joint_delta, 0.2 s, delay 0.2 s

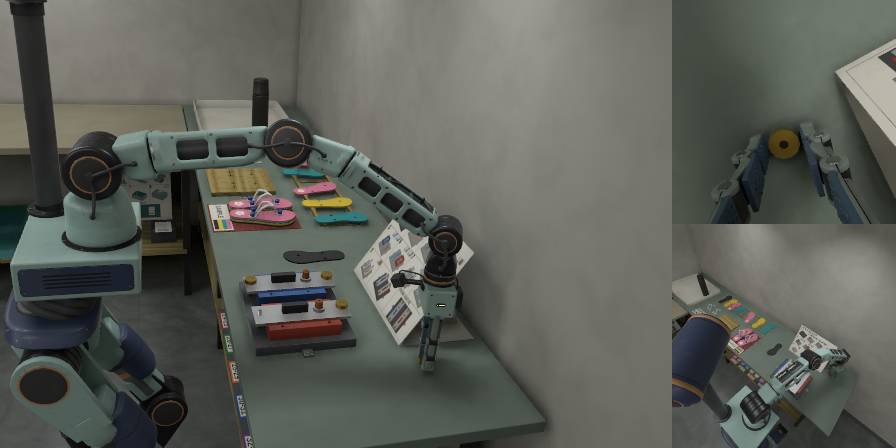R joints 8 76 -22 47 24 60 -12, 674 -194 759, 0 -1 -100, 24 97 -1, 33. Torso joints 352. Base. Camera 137 -1208 1559, 27 87 -41, 96 -26 8

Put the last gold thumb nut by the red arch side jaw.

R500500500500500500500483 B500500500
